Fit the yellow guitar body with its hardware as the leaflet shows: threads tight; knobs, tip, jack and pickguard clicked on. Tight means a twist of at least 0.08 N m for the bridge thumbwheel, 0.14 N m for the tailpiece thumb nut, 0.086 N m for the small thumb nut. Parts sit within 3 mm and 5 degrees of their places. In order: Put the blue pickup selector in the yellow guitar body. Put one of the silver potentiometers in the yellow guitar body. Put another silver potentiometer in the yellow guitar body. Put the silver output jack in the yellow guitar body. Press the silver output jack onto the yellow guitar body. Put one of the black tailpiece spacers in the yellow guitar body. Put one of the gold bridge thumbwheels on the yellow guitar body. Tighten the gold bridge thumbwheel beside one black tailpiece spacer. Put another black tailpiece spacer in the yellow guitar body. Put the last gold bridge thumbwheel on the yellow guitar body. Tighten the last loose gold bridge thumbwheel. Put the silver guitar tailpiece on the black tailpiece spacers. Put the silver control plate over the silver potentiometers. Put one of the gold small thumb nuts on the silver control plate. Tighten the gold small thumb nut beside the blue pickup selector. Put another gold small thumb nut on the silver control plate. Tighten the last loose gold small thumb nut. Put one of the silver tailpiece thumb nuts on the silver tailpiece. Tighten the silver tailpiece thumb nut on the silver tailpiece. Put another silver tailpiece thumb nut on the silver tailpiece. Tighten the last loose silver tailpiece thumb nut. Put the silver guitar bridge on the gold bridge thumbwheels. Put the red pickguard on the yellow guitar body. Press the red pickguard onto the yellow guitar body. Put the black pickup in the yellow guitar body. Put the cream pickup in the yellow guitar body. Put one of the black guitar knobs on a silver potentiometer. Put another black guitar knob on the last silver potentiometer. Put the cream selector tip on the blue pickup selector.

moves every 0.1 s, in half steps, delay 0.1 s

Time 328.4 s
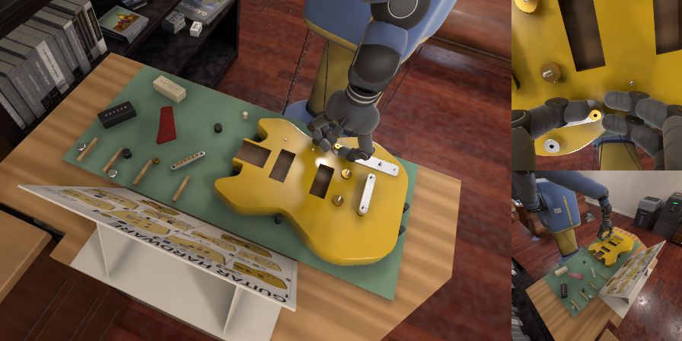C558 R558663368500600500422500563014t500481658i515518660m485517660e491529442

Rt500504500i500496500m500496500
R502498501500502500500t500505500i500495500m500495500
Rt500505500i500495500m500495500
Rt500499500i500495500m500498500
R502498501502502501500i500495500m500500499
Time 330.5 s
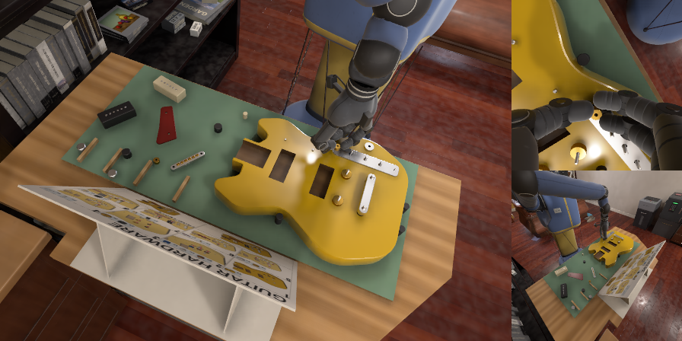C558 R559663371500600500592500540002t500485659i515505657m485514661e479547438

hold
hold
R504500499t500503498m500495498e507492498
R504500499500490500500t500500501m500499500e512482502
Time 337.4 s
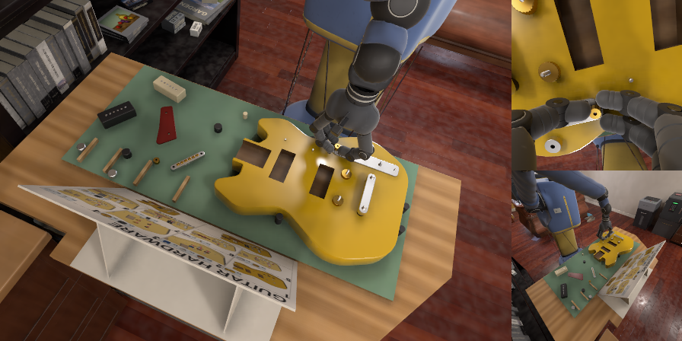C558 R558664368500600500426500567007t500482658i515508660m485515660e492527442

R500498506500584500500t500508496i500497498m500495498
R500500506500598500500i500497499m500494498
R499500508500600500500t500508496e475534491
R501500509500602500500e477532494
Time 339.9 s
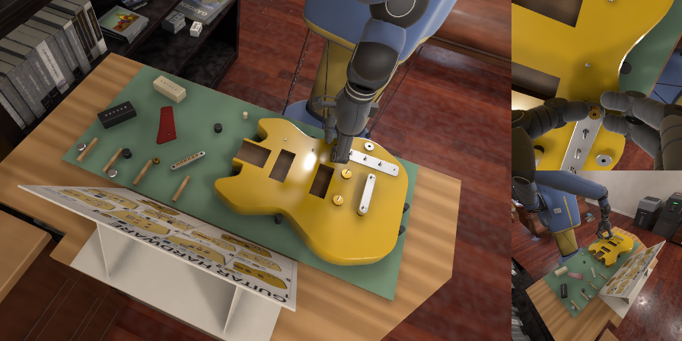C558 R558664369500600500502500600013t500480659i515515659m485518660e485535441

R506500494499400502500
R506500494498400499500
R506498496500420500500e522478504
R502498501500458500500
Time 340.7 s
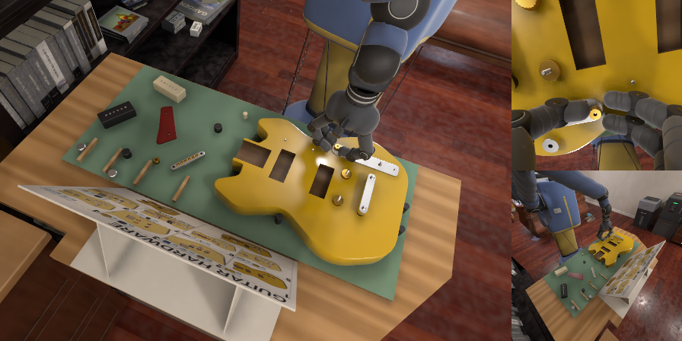C558 R558664368500600500422500562014t500481659i515517660m485518660e493526442

R502498501500502500500
R502498501t500501500i500495500m500494500
R502498501500502500500t500499499i500495499m500499499
R502498501500504500500i500495500
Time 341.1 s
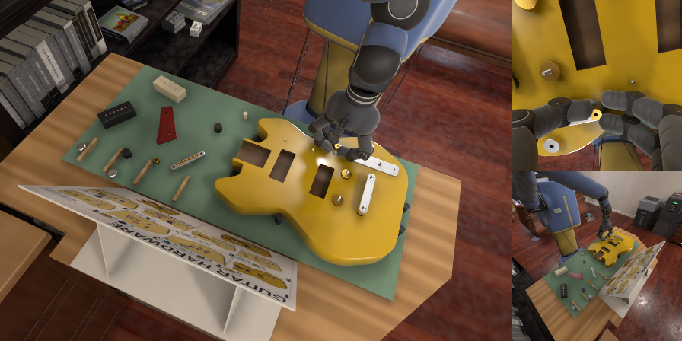C558 R558664368500600500422500563007t500484659i515513660m485513661e493526442

Ri500495500m500500499
R502498501500512500500t500503499i500500499m500497499
R501498503499528502500t500506497i500499498m500494498
R501498504500558500500t500508496i500498497m500493497e482520496
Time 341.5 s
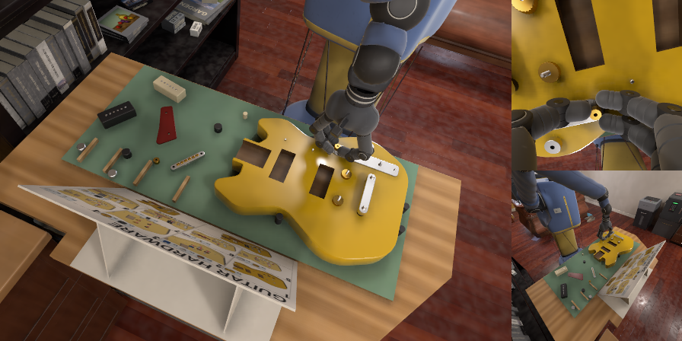C558 R558664368500600500425500566006t500483659i515508660m485514660e493527442

R500498506500584500500
R500498506500598500500i500497499m500492497
R501498509500600500500t500508496e471534492
R501498509500602500500e475532493
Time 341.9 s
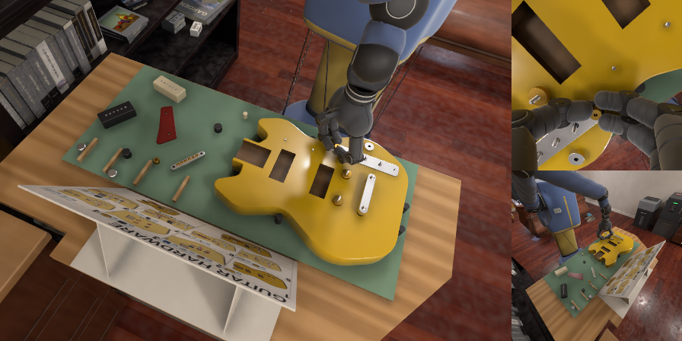C558 R558664369500600500470500595003t500484659i515506657m485513661e488532441

R504498508500602500500m500492496e475534493
R504498508500600500500
R506498508500600500500
R506498506500600500500e482534490
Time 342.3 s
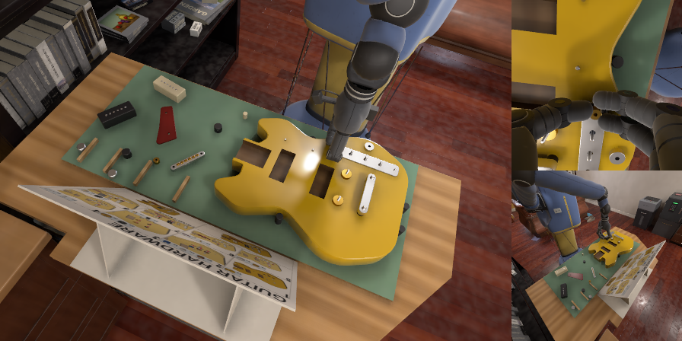C558 R558664370500600499543500590002t500484659i515505657m485513661e483539440

R506498506500602500500e486530491
R509498505500594500500e488530492
R507498505500560500500e492522493
R503498503500522500500e495510496
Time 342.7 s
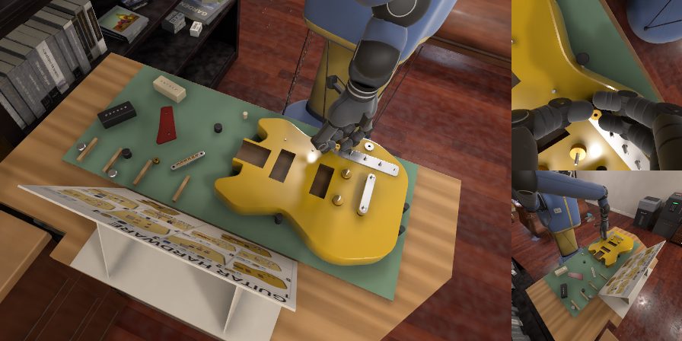C558 R559664371500600499592500539002t500484659i515505657m485513661e480545439

R503498503
hold
R502498501500500500500
hold
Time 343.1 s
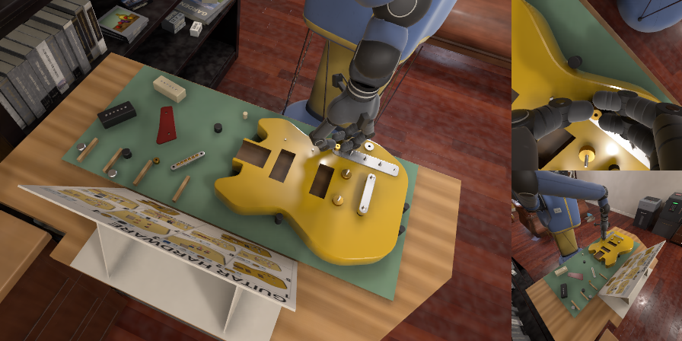C558 R559664371500600499595500530002t500485659i515505657m485513661e479546438

hold
hold
R502498501500500500500
hold
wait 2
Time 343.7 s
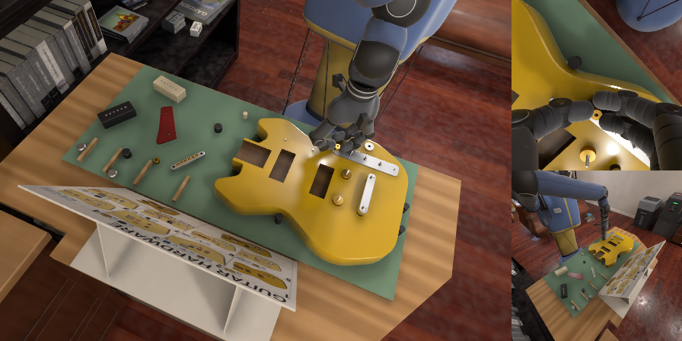C558 R559664371500600500596500529002t500485659i515505657m485514661e479546438

Rt500506496
R504498501500496500500t500503498m500495498
R504498501500486500500t500499500m500500501
R502498501499454502500t500498500i500502500m500502500
R500496500501420503500t500497500i500503500m500503500
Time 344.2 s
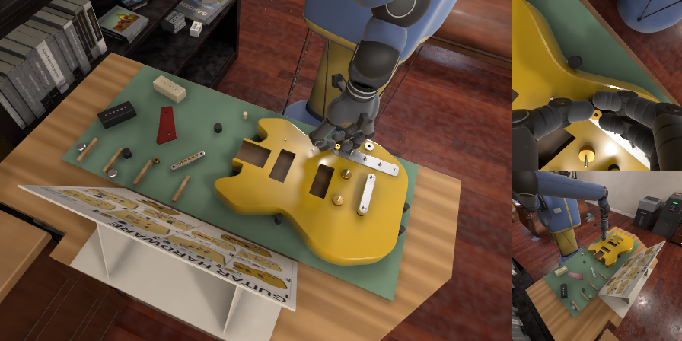C558 R559664371501600500595499532002t500484659i515505657m485514662e479546438

R499496497502404501500t500496500i500505500m500504499e517470506
R499496496500402500500t500496499i500509501m500504499
R498496495500402500500i500508502m500502499
R499498496500400500500t500501500i500507502e520472505
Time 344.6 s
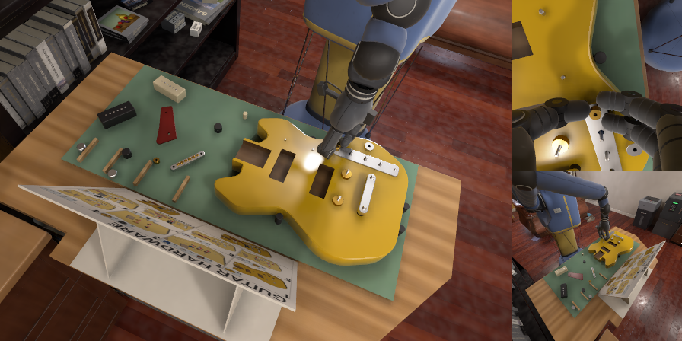C558 R558663370500600500558500582011t500480659i515510657m485518661e482540440

R500498494500398500500i500504502
R502498494500398500500
R504498495500398500500m500499500e524472504
R504500495498398499500
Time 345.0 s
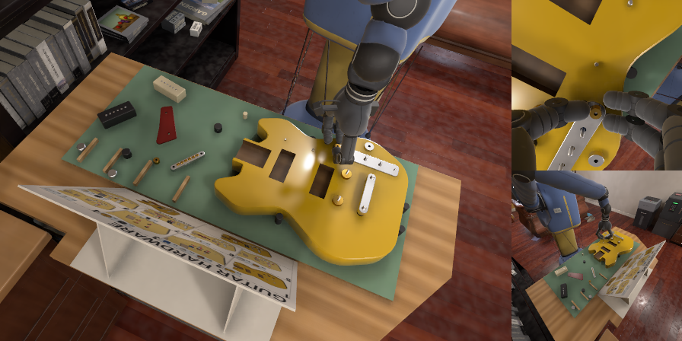C558 R558663369500600501487499599014t500481659i515517660m485518660e487533441

R506500494498398499500e530470504
R506498496500414500500
R504498499500452500500
R502498501
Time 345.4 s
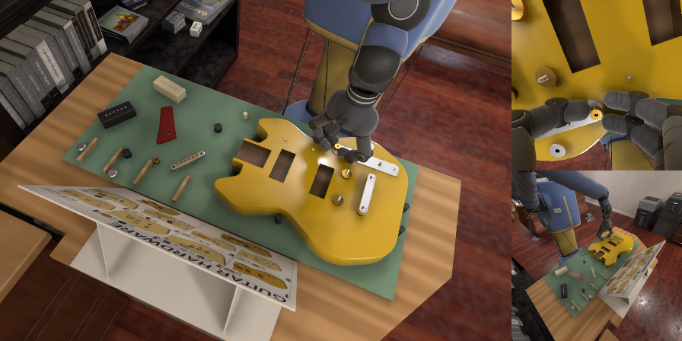C558 R559664368500600500426500567014t500481659i515517660m485517660e493527442

hold
hold
Rt500505500i500495500m500495500
R504498501499502502500
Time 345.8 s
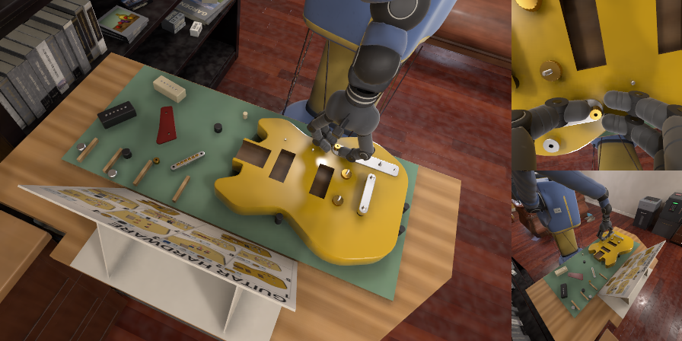C558 R558664368500600500422500562014t500481659i515517660m485517660e493526442

Rt500505500i500495500m500494500
R501498503500502500500t500499499i500495500m500499499
R501498503500502500500t500498499i500495500
R501500503500504500500i500495500m500500499
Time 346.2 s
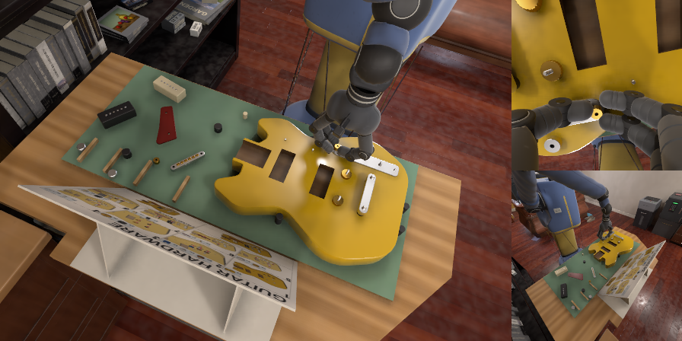C558 R559664368500600500422500563006t500484659i515511660m485514661e493526442

R501498503500514500500t500504498i500500499m500497499
R501498503500528500500t500507497i500499498m500494498
R501498504500558500500t500508497i500499498
R500498506500584500500t500508496i500498498m500494497e475528493
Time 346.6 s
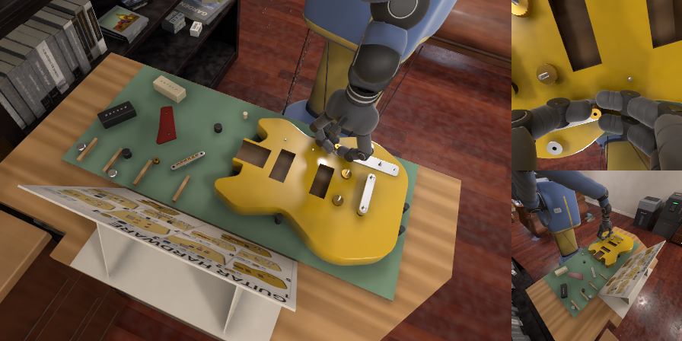C558 R558664368500600500429500571005t500483658i515508659m485513660e492527442

R500500506500598500500i500498499
R499500508499602502500m500493496
R501498509499602502500e475536493
R503498510500602500500e477534494
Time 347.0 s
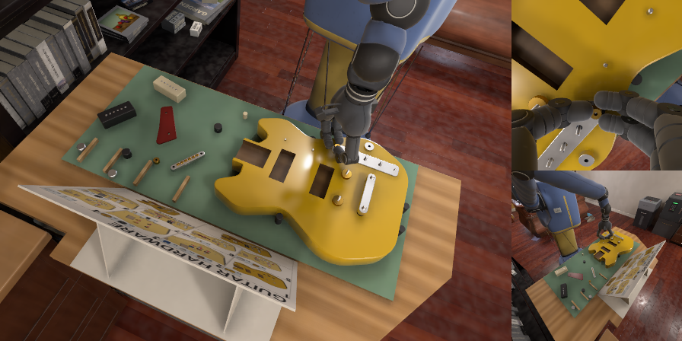C558 R558664369500600500488500599003t500484658i515506657m485513660e486534441

R503498510500602500500e477534494
R506500508500600500500e480534491
R507500509500602500500e482534491
R508500507500602500500e482536490
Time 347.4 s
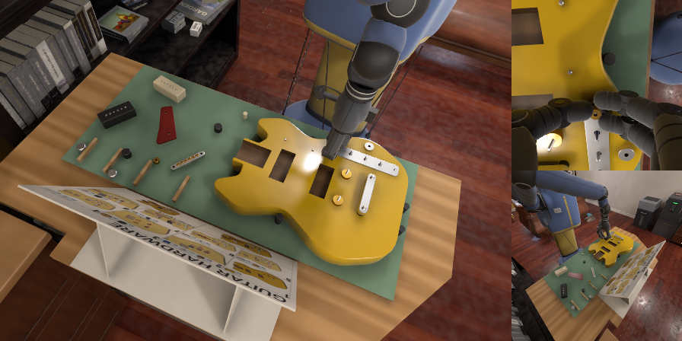C558 R558664370500600500558500581003t500484658i515506657m485513660e482540440

R508498507500594500500e484534490
R507498505500560500500
hold
hold
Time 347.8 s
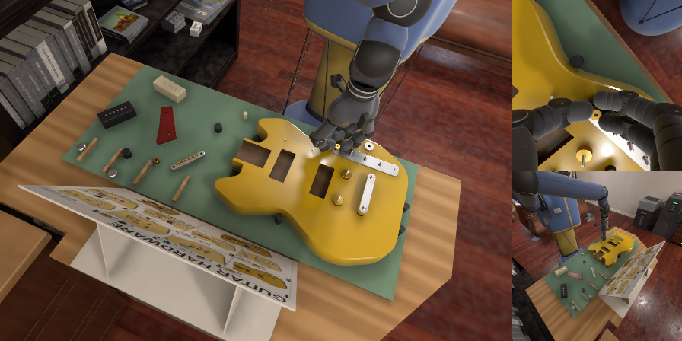C558 R559664371500600500595500532003t500484658i515506657m485513660e479545438

hold
R502498501500500500500
hold
hold
R504498501
R502498501
Rt500507497i500499500m500491496
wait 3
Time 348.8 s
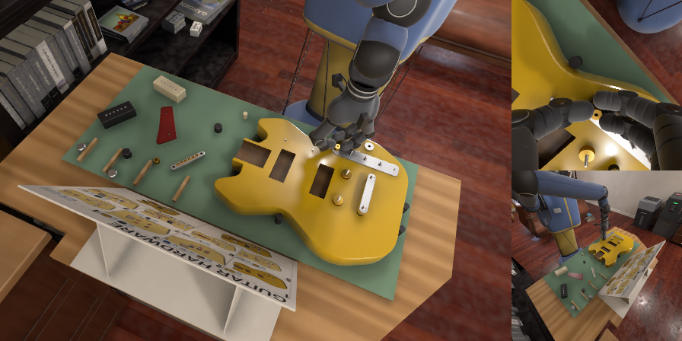C558 R559663371500600500595500531002t500485659i515505657m485514661e479546438

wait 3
R504500501500498500500t500505497m500492496
R504500501499490502500t500502499m500497499
R502500501499458502500t500499500i500501500m500501500
R500498500500424500500t500498500i500502500m500502500
R499498497500404500500t500497500i500504500m500504500e513474507
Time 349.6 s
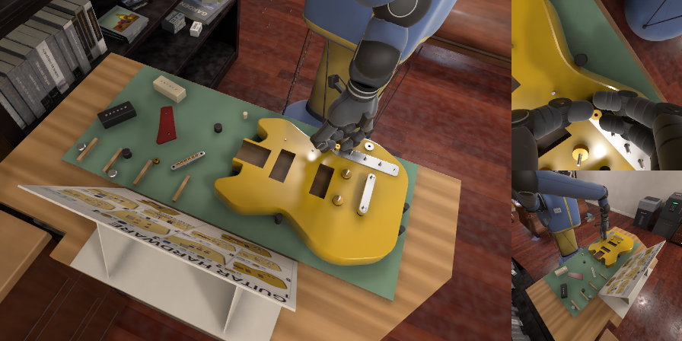C558 R559664371500600500587500549003t500484659i515505657m485514661e480545438

R499498496499400502500t500496500i500505500m500505500
R499496496499400502500t500496500i500509502m500502500
R499496496502400501500t500498500i500508502e519472507
R498498493502398501500t500501500i500506502m500499499
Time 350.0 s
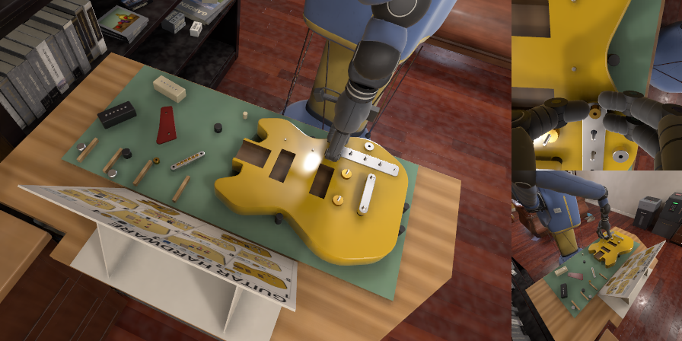C558 R558664370500600500532500595013t500480659i515513658m485518661e483539440

R503498492500398500500e526468505
R504498495500398500500i500502501e526470505
R504498495500398500500
R504500495500398500500
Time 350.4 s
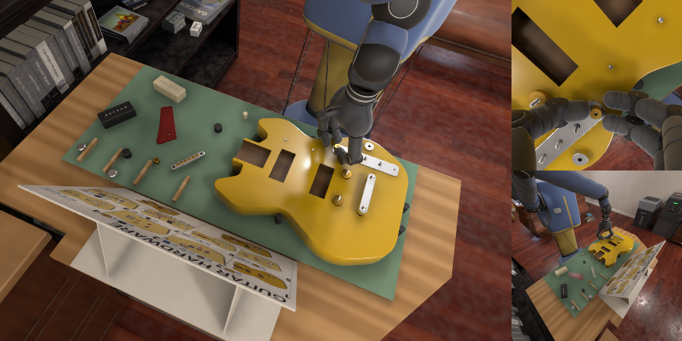C558 R558664369499600500459499591014t500481659i515517660m485518660e489531441

R506500496500418500500e525476502
R504500499500456500500
R504496501498488499500
hold
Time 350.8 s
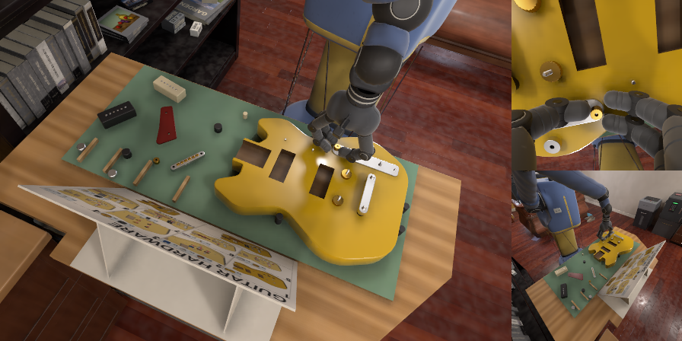C558 R558664368499600500422499563014t500481659i515517660m485517660e494526442

hold
Rt500505500i500495500m500495500
hold
R502498501500502500500t500500499i500495500m500495500
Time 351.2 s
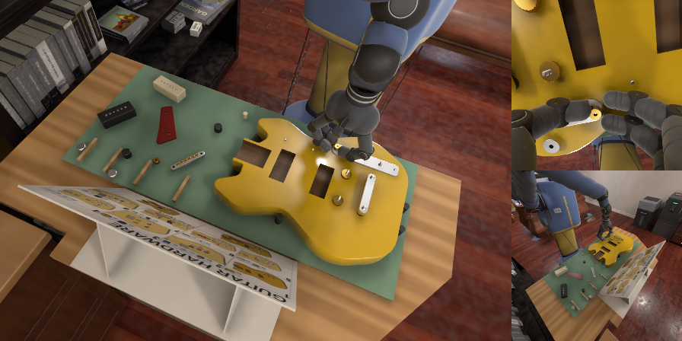C558 R558664368500600500422500563009t500483659i515515660m485515660e493526442

Rt500498499i500495500m500495500
R501500503500502500500i500495500m500500499
R504500501500504500500i500495500m500501500
R504498501500514500500t500503499i500500499m500498499
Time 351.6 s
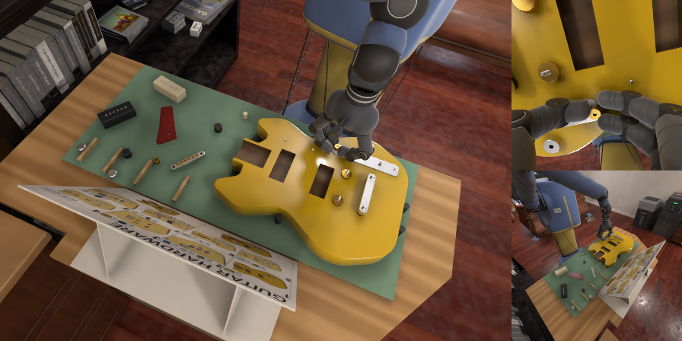C558 R558664368500600500423500564007t500482658i515509660m485513660e493527442

R501498503500528500500t500505498i500499498m500495498
R501498504500556500500t500504499i500501499m500496499
R500498506500584500500
R500498506500598500500t500504498i500500499m500496498e475532491
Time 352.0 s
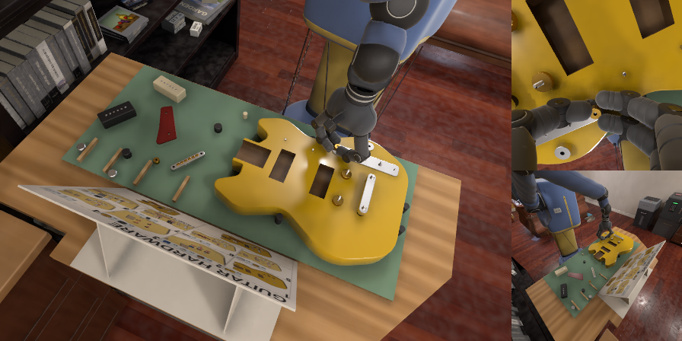C558 R558664368500600500446500584005t500483658i515508659m485512660e490529442

R500500506500600500500t500505497i500499499
R502500507500600500500t500506497i500498499m500495497
R502500507500600500500m500494497e477534492
R504498508502600501500t500507496i500498499
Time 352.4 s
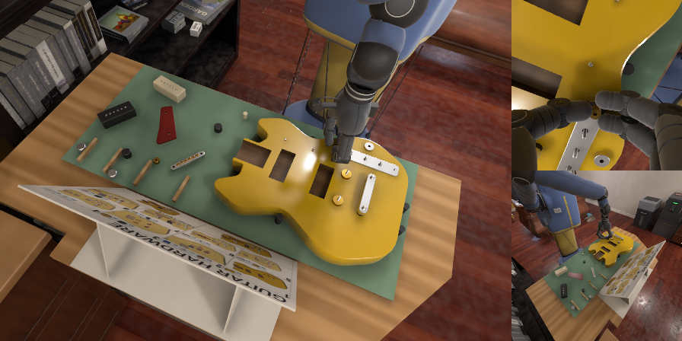C558 R558664370500600499516501599004t500483658i515507658m485512660e484536441

R504498508502600501500t500508496i500498499m500492496
R506500508500600500500i500498500e482534491
R506500508500600500500e484532492
R506500506500594500500e486532491
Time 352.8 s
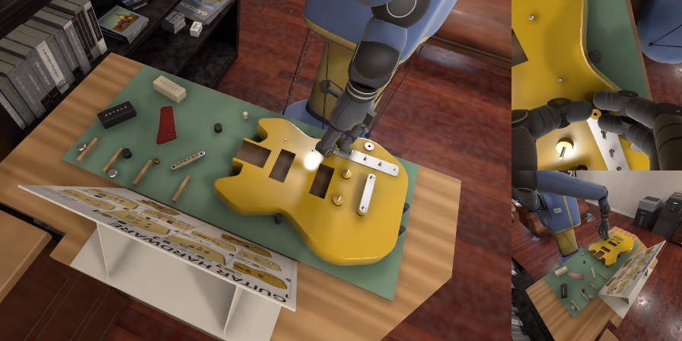C558 R559664370500600499578500562003t500483659i515505657m485512660e481542439

R504500506500560500500m500492496
hold
R502500505500504500500
hold
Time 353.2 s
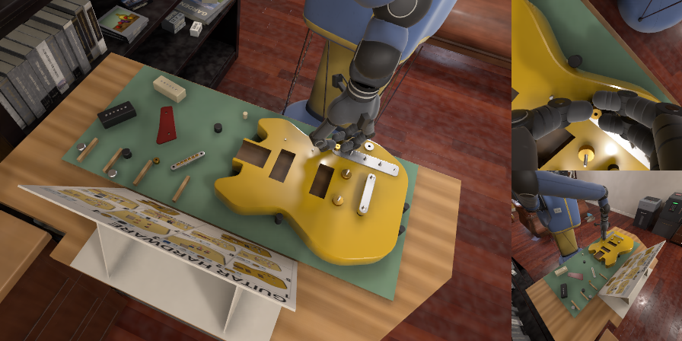C558 R559664371500600499595500531002t500484659i515505657m485513661e479546438

hold
R502500505502496501500t500505497m500494497
R503500503502488501500t500502499m500498499
R499498502501456503500t500499500i500501500m500501500
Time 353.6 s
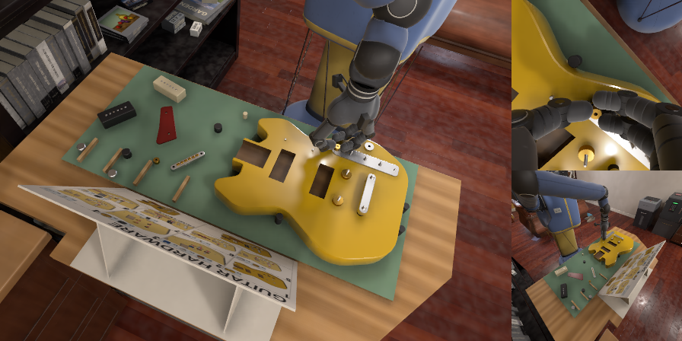C558 R559664371500600500595500531002t500484659i515505657m485513661e479546438

R497498501499422502500t500498500i500502500m500502500e513476505
R498498499500404500500t500496500i500504500m500503500
R499496497502400501500t500495500i500505500m500504500
R498498495502400501500t500496500e519470507
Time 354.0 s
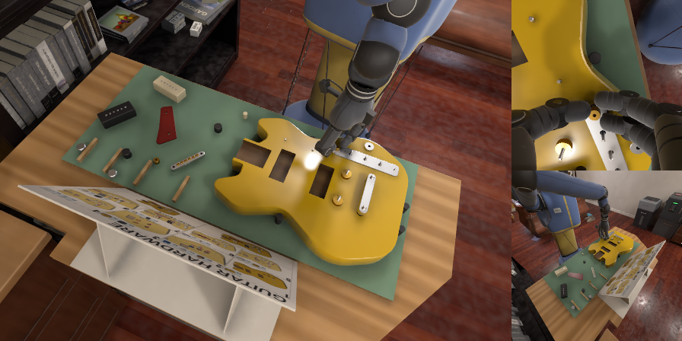C558 R558664371500600500565500576008t500481659i515507657m485515661e481542439

R500498494500400500500t500499500i500507501
R502498494500398500500t500502500i500507502
R502496494500398500500m500500499e523470506
R502498494500398500500i500503501
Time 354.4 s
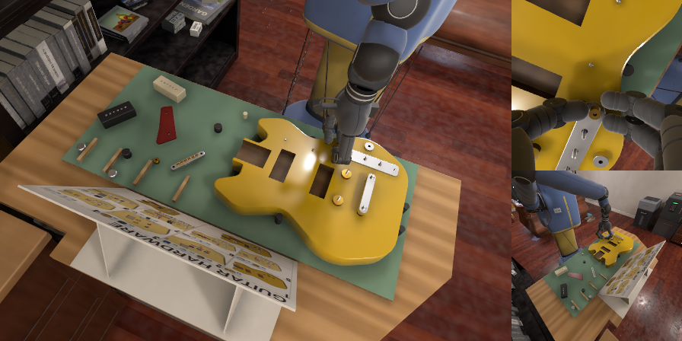C558 R558664369499600501496499600014t500480659i515515659m485518661e486536440

R504498495500400500500t500501500i500502501
R506500496500398500500e528470504
R506500496500414500500
R505498498500452500500
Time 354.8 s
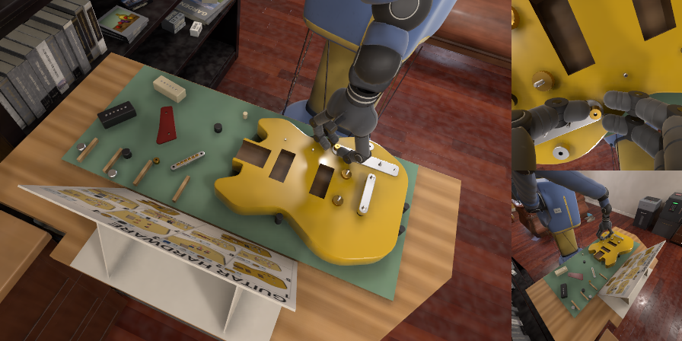C558 R558664368499600501430499572014t500481659i515517660m485518660e492529441

R503498499
R500500500500498500500
hold
R504498501
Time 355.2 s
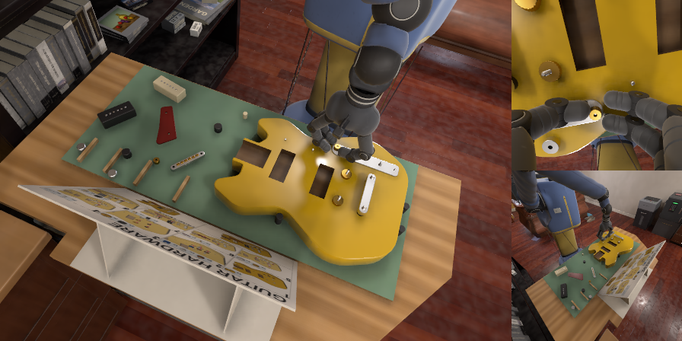C558 R558664368499600501421499562014t500481659i515517660m485518660e494527442

hold
hold
hold
R504496501
hold
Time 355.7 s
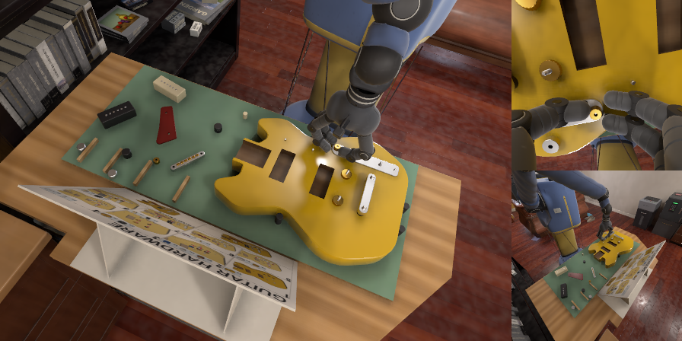C558 R558664368499600501421499562014t500481659i515517660m485518660e494527442

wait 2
R502500501500502500500t500505500i500495500m500495500
hold
R502498501498502499500t500505500i500495500m500495500
Rt500499500i500495500m500495500
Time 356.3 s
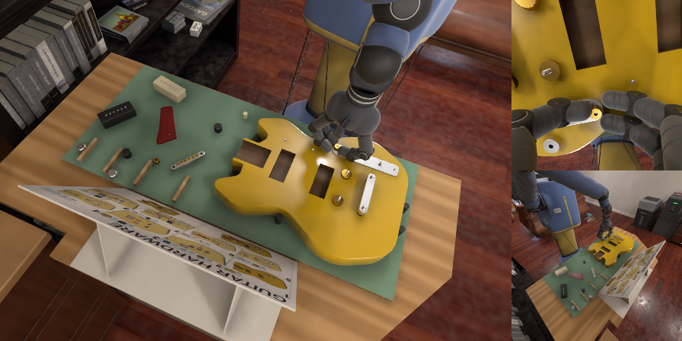C558 R559664368499600501422499563008t500484659i515514660m485514660e494527442

R501498503499502497500i500495501m500500499
R501498503501504498500i500495500m500501499
R501498503500514500500t500504498i500500499m500498499
R502498501500528500500t500507497i500499498m500495499
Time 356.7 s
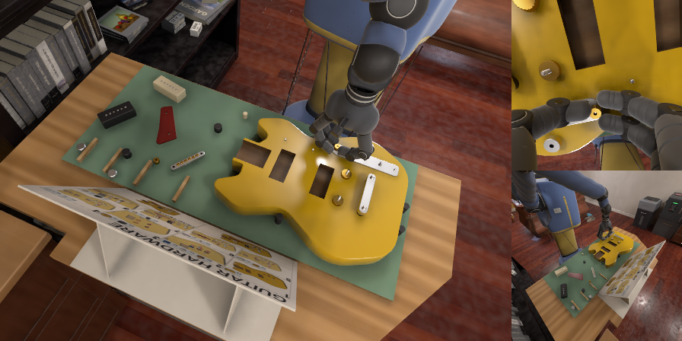C558 R558664368501600500423501564006t500482659i515508660m485513660e492527442

R501500504500556500500t500509496i500498498m500493498e483520494
R498500506500584500500i500498498m500494497
R497500508500598500500t500508496i500497499m500492497
R499500508500602500500i500498499e473536493
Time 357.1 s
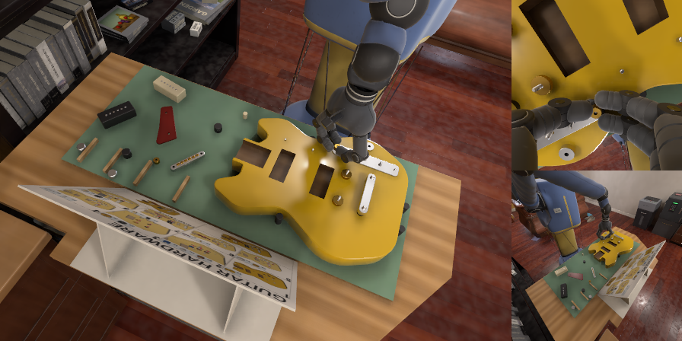C558 R558664368500600500453501588003t500484659i515507658m485513660e489531442

R501500509500602500500m500492496e477534492
R501500509502600501500e477536492
R503500510502602501500e478538490
R503502510500602500500e480536491
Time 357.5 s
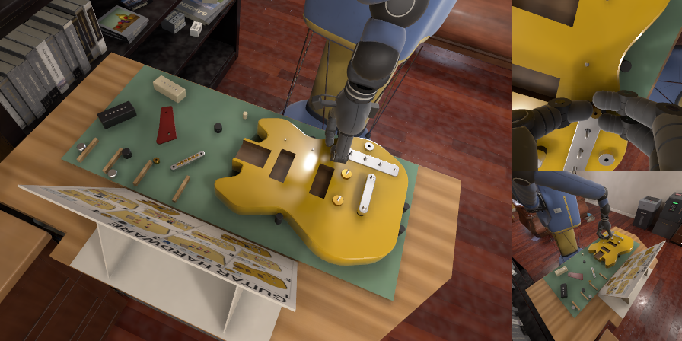C558 R558664370500600500524500597002t500484659i515505657m485512661e483537440

R506502508500602500500e480534491
R506500508500602500500e482536490
R506500506500594500500e484534490
R506502506500560500500e492524493
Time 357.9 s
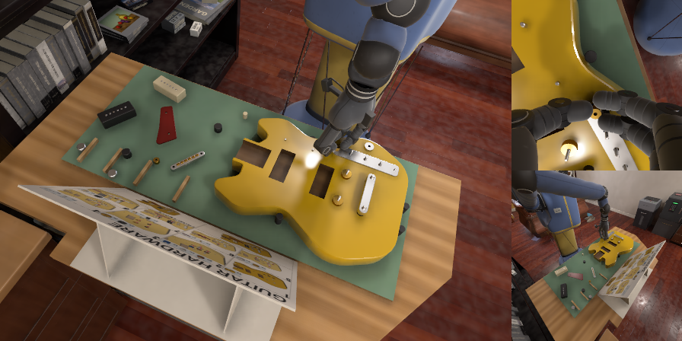C558 R559664370500600499584500555002t500484659i515505657m485513661e480544439

hold
hold
R502500505
Rt500506497m500494497
R502500505502498501500t500502499m500498499
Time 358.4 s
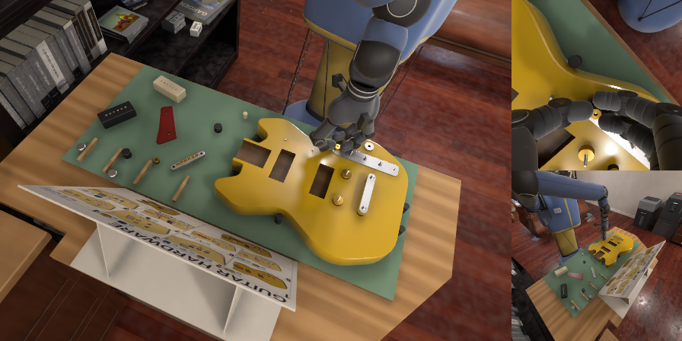C558 R559664371500600499595500531002t500484659i515505657m485513661e479546438

R501498503502490501500t500499500i500501500m500501500
R500498500500458500500t500498500i500502500m500502500
R498498499500422500500t500496500i500504500m500504500
R499498497500404500500t500495500i500505500m500504500e515472505
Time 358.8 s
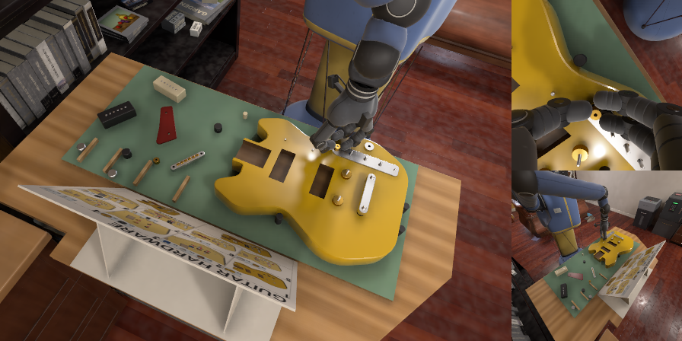C558 R559664371500600500587500549005t500483659i515506657m485514661e479545438

R499496496500402500500t500498500i500509502
R498496495500402500500i500508502
R499498496500402500500t500501500i500506502e521472505
R499498496500400500500m500500499
